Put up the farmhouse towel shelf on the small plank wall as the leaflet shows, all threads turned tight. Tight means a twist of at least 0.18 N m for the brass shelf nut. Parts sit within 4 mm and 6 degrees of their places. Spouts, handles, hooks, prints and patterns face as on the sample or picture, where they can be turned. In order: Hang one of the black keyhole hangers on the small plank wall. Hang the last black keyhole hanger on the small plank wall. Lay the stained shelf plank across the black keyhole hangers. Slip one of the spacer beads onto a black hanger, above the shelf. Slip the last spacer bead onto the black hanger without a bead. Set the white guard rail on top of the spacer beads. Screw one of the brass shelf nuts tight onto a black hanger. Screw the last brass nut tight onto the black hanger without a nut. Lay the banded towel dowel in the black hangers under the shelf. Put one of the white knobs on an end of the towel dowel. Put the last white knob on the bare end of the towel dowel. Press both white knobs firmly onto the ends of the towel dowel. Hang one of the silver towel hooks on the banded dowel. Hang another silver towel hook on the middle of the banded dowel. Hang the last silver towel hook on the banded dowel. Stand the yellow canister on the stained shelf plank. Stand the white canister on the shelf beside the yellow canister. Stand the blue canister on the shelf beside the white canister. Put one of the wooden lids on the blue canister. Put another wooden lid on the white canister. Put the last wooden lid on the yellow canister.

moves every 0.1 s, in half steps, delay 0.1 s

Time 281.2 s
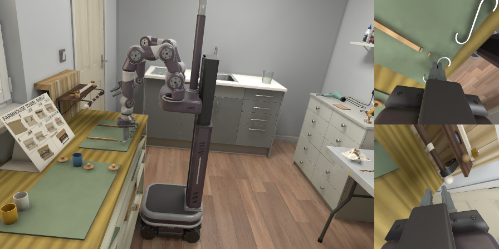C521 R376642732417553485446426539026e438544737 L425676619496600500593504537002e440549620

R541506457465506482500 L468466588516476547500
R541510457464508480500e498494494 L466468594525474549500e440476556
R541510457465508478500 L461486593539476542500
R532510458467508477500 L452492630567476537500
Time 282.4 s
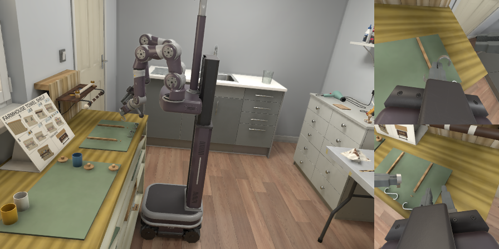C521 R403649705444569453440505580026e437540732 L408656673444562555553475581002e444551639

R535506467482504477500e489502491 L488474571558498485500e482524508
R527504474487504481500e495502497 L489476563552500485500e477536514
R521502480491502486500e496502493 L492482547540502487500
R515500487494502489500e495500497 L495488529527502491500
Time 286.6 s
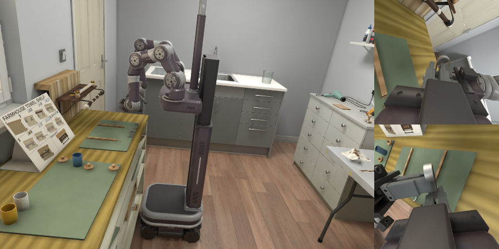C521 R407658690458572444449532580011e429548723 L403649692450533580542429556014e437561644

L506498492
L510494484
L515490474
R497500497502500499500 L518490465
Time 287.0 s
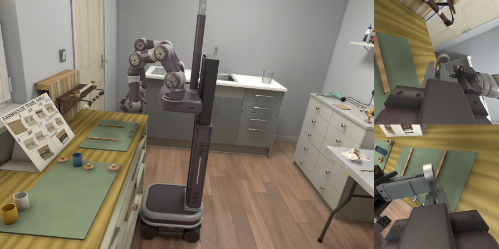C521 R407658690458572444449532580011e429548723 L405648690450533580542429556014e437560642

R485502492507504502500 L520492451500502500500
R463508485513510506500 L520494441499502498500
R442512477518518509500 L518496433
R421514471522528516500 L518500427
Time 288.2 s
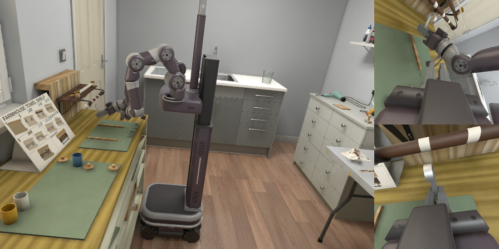C521 R365664674413549497497500600011e430568685 L414647655450532580542428555014e439559607

hold
hold
hold
hold
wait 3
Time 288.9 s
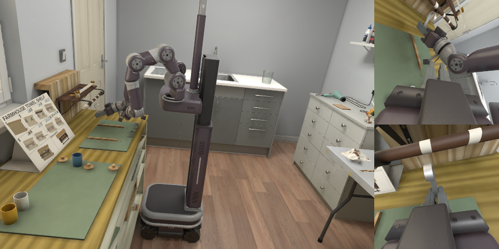C521 R364664674412547499499500600011e430571683 L414647654450532580542428555014e440559606

R501498504 L503498503
hold
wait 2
R498500501
R492500501
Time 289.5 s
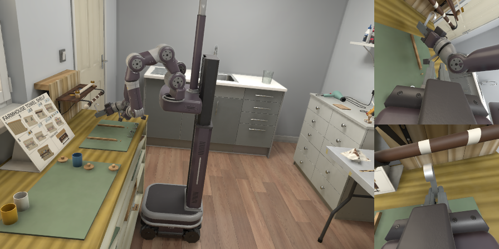C521 R364664674412547499499500600011e430571683 L414647655450532580542428555014e440559606

R484502501
R478504503
R472502503
R465500503
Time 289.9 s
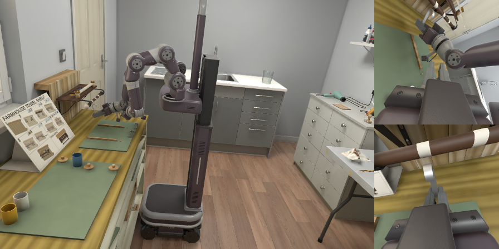C521 R359665674412547500500500600011e429572684 L414647655450532580542428555014e440559606

R465494501
R466486501
R473478502
R480470502499500503500
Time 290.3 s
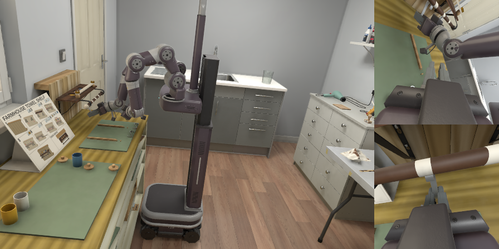C521 R351664674412547500499500600011e427574686 L414647655450532580542428555014e440558606

R490470501
R496474501
R503478501
R507482502
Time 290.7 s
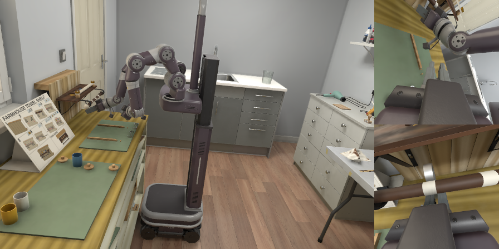C521 R349658674411546499499501600011e426569687 L414647655450532580542428555014e440559606

R511482501
R513486502
R518492503
R519498500
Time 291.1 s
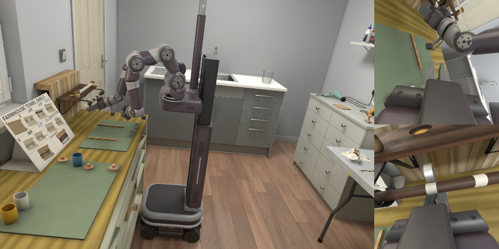C521 R351655674411546499499501600011e428566687 L414647655450532580542428555014e440559606

R519502500
R517506501
R513510502
R511514503
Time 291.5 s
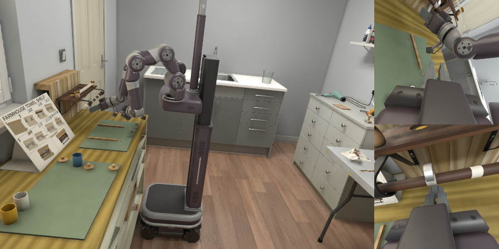C521 R355656674411546499499501600011e429565686 L414647655450532580542428555014e440559606

R507512502
R504508501
R503504501
R503502501
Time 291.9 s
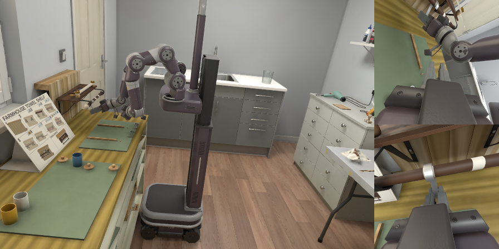C521 R356659674411546499499501600011e429568686 L414647655450532580542428555014e440559606

hold
hold
hold
hold
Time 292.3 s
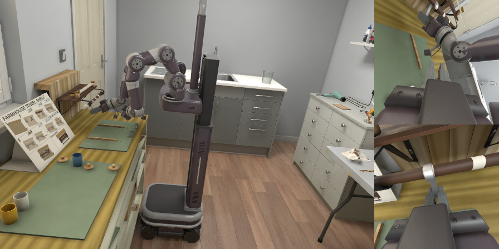C521 R356659674411546499499501600011e429568685 L414647655450532580542428555014e440559606

R501500502499500498513 L503500501496500499500
L502502499492500501500
L504506501485500501500
L506512500477500499500
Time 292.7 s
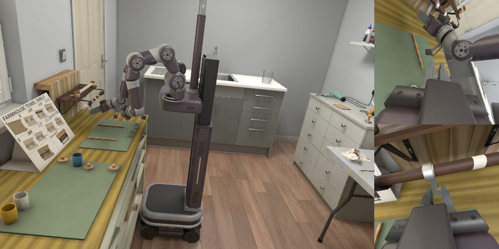C521 R356659674412547499499501600024e428568686 L414647654450536579542431559014e440558606

L510518499466502501500
R505496503 L510520499460504501500
R511494501501500502500 L512522498456508502500
R520488502 L512522498454510502500
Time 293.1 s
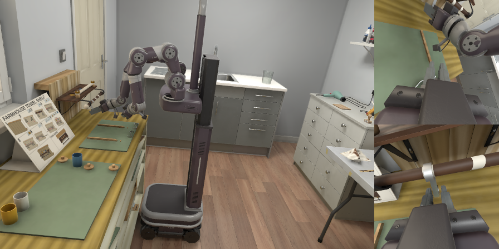C521 R356659674411546499500501600024e429568686 L416652654451555568544448573014e442551612

R535482505498498501500 L511522496455512504500e528472547
R551476513496496499500 L511522496455514504500
R564474534492490496500 L513520496455516504500
R571472554489486493500 L511518496458518506500
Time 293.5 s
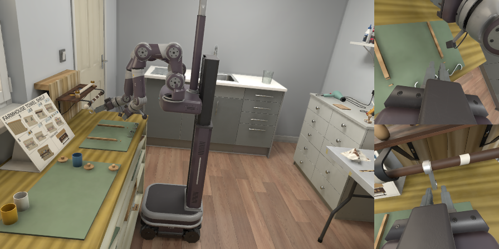C521 R365655676412546496497503600024e431563686 L418657653455574551553477581014e447545622

R574476570485484492500 L509518497458518508500
R575478579482486489500 L509518497456518508500
R578480584494496475500 L509516497459520509500
R581484587507508458500 L511516496461520509500
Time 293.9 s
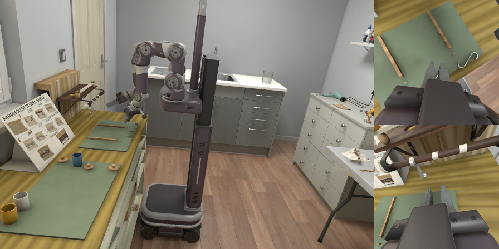C521 R381650692417553482488513598024e432553701 L420662652457584531566506575014e452543631

R584486588514512447500 L513516494463520502500
R584486588515514442500 L513518494467520490500
R584486588512518441500 L513518496473520477500
R586484587508520441500 L518520498477518468500
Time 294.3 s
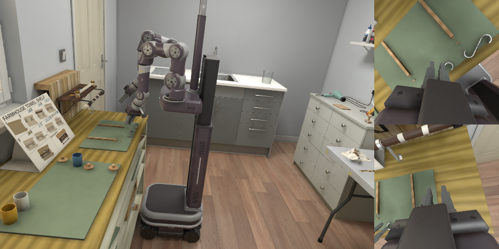C521 R399647711442582495500506600024e440534714 L423666650463592515577521560014e455544637

R587482585504520442500 L520518498479516463500
R585482584500522443500 L518516496482514464500
R576482570496520451500 L515512495486512471500
R563482557494518458500 L514510497490510476500
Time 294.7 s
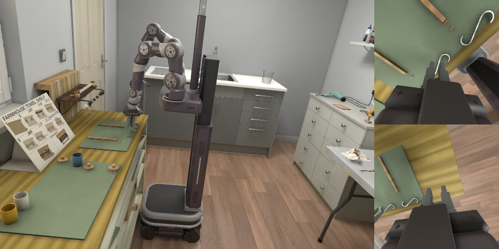C521 R417644729480598503517501598024e448522724 L426670650489599504588507547014e450544641

R544486544494514470500 L510506499494508483500
R530492526498510482500 L506502498497504491500
R516496511 L504500499
R505498503501502497500
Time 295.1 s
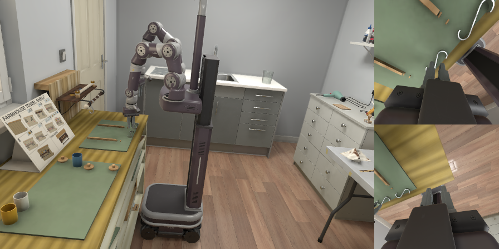C521 R425641737499600500526501597024e450520730 L428671650501600500590499543014e446546642

R502498499
hold
hold
hold
L501498497
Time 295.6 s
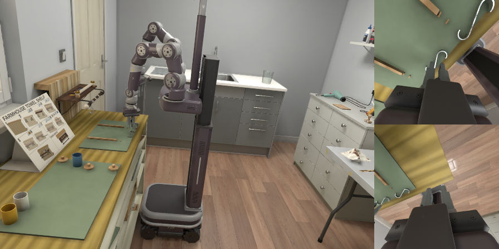C521 R425641737499600500526500596024e450520730 L428671650500600500590500543014e446546642

R503500497
L501500497
hold
hold
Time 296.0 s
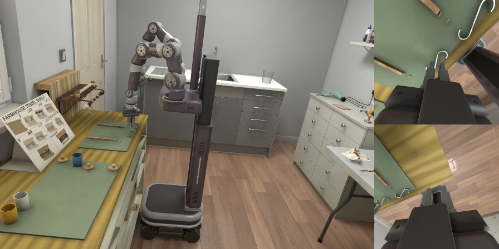C521 R425642737499600500526500596024e450520730 L428671650500600500590500543014e446546642

hold
R502498499 L502510499
L504522499
L503534497500502500500
L501542497
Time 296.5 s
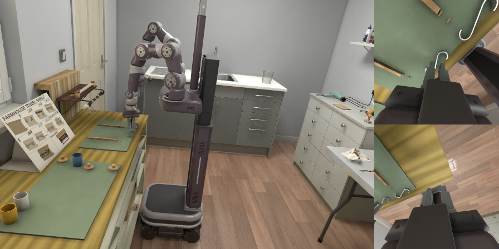C521 R425642737499600500526500596024e450520730 L428674649501600500590500543014e445549642

L502536499
L502524499
L502512499
L502506499
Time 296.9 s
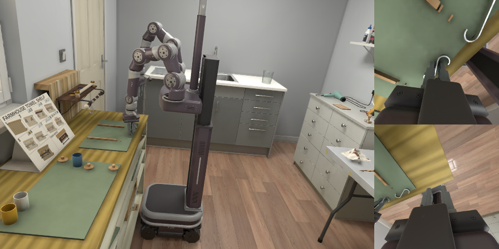C521 R425642737499600500526500596024e450520730 L428682649501600500591499542014e442556644

hold
hold
hold
R499500492501498504503 L501498497500500500487
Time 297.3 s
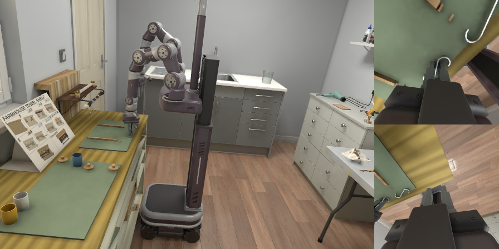C521 R425642737499600500526500596024e450520730 L428683649500600500591500542014e442556644

R496502480501496510500
R491504461503492522500
R487506449506488532500 L502500499
R487508441503486535500
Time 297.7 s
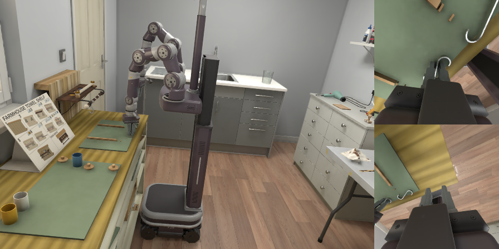C521 R423643731488599502522501598027e451520727 L428683649501600500591499542014e442556644

R485508435499486534500
R484508434497486535500 L502496499
R483510423490484539500 L502488499
R480510408480482542500 L500476500
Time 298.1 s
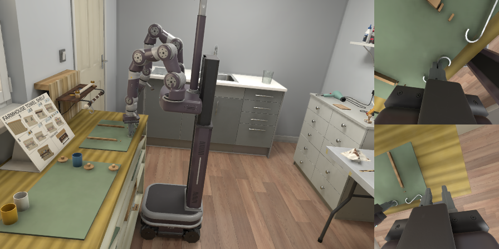C521 R419645718462593499511505599027e451523719 L428682649501600500591499542002e442556644

R482510396465484535500 L495460497501496502500
R488512392452486526500 L487446494504488505500
R491510396445486518500 L477446499513476506500
R492508399446484514500 L468452511523466507500
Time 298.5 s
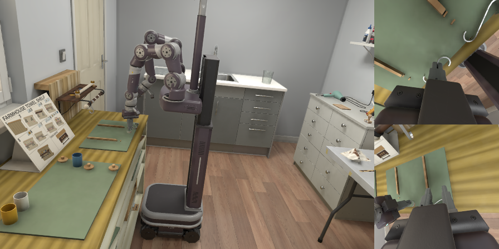C521 R416648695444577471496533594027e446533712 L426673649498600502588501548002e445549641

R490508400447482513500 L458452514528460510500
R494508399447480511500 L451450512531456511500
R494506401446478509500 L448448509534456512500e534488468
R495506403446476508500 L446446508534456512500
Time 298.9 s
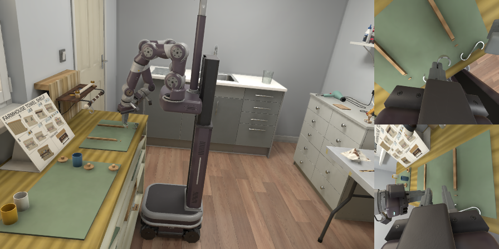C521 R413650674444555437481565574027e437549709 L416662651487597522569493572002e456546633

R497504415451478506500 L450450508530460509500e516488480
R500502430459480503500 L458456508526466508500
R503502451471482501500 L470468504519476506500e505492490
R503500470481488500500 L482478502514486504500e498492494
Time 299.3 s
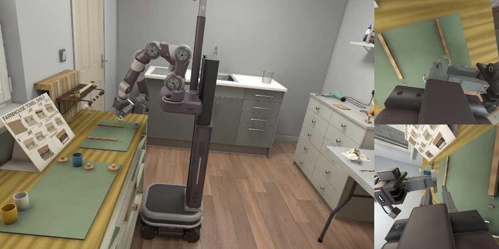C521 R412652656455529416469584545027e432566704 L405652653472589535547481586002e460543628

R501500485490494501500e493516498 L492488503508494504500e499498496
hold
L503498501500500500500
hold
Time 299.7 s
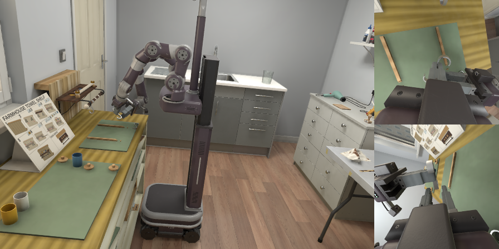C521 R412652653458523412467586538027e430570703 L403650653468587538543477587002e460542627

hold
R498500494
R493500485
R488502477
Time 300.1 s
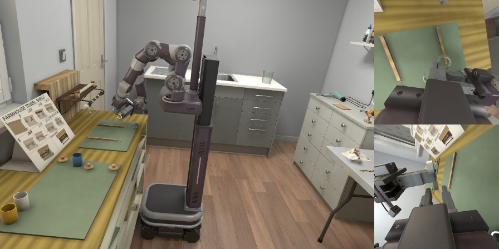C521 R412652652458523412467586538027e430571703 L403651653469587538543477587002e460542627

R487504473 L502498499
R489506472502502499500
R492506475
R494502483
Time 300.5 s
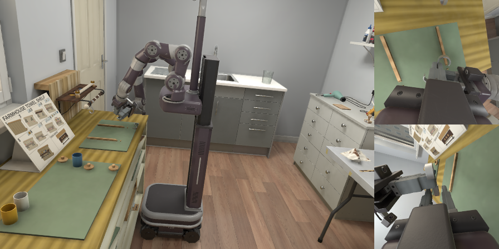C521 R409653646458524412468586539027e431571697 L403651653469587538543477587002e460542627

R495500491
hold
hold
R503500501
hold
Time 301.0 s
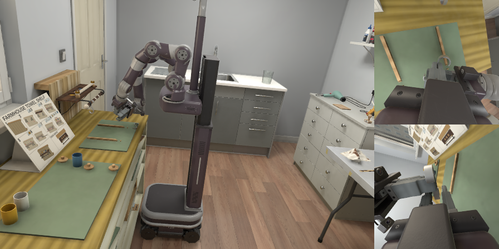C521 R408654644458524413468586539027e431572695 L403651653469587538543477587002e460542627

R503498501501500502473
R503498501
hold
hold
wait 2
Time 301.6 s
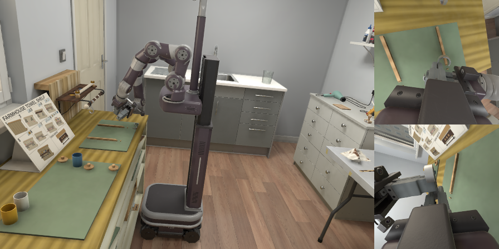C521 R408654644458524413467586539011e432572695 L403651653469587538543477587002e460542627

L503498501500500500512
hold
hold
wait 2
L502498499
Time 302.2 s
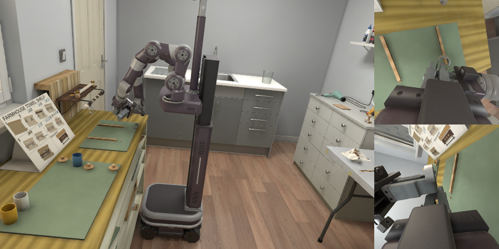C521 R408654644457524413467586539011e432572695 L403651653469587538543477587014e460542627

L503496497
L505492496
R501498502 L505488496
R494500508503504503500 L506486494
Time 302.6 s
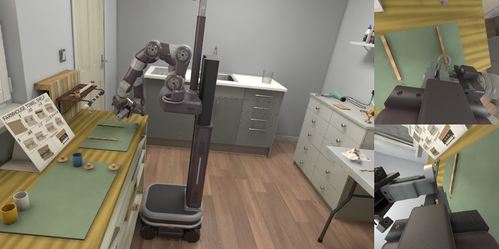C521 R408654644457524413467586539011e432572695 L404650652469587538543477587014e460541627

R483504518508510506500 L508484491
R470508531516516511500 L511484488
R456510544524524515500 L513484483
R442512559532530519500 L514486479
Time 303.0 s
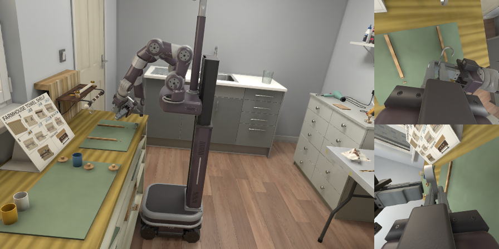C521 R403655649448528419466580550011e431571696 L405646650469587539543477587014e462539626

R433514571539534521500 L515490476
R430514576542534520500 L518494471499502498500
R430514576546532517500 L518496467
R430514576547532516500 L517498469
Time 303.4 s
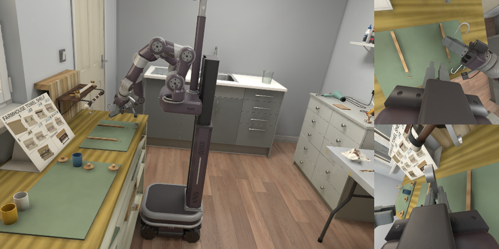C521 R388659664427539443470557577011e432568698 L409645644469587539544477587014e465536623

R433514577549532513500 L516498473
R435514578550532511500 L515500476
R439512575547530508500 L512500479498498501500
R448510566542526505500 L510498484
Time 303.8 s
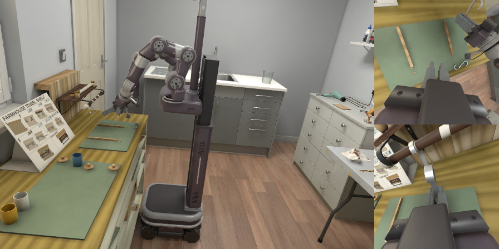C521 R373662681414545477486523596011e431568697 L412645638470587539544477587014e466535621

R458506552534520501500 L507498489
R473504534523514501500 L506500494500500500500
R485500520513510502500 L505498496
R495498510 L504498499
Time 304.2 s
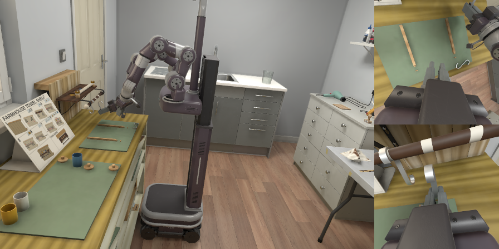C521 R364664690412547498499502600011e429570696 L413645635469587538543477587014e467534620

hold
hold
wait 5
R496498501
R492500501
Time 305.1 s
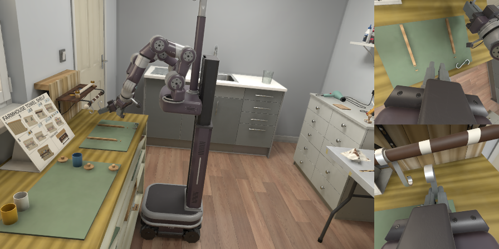C521 R364664691411546500500500600011e429570696 L413644635469587538543477587014e466534619

R484502501
R477502501
R469502502
R465502501
